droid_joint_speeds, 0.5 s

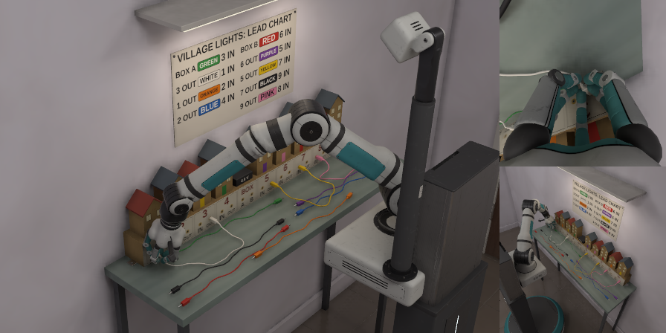R joints -47 45 83 -23 40 63, 569 459 901, 35 0 -94, 94 1 35, 15, tips 0 -16 147, 15 -5 147, 11 11 146, -11 11 146, -15 -5 147. Torso joints 666. Base. Camera -800 1597 2229, 58 -64 -50, -74 -67 1

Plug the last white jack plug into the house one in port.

[-0.02, -0.03, 0.06, -0.04, -0.03, 0.06, 0.82, 0.000, -0.013, -0.001, 0.012, -0.005, -0.001, 0.006, 0.016, 0.003, -0.005, 0.019, 0.003, -0.013, -0.003, 0.000, 0.000, 0.000, 0.000, 0.000]
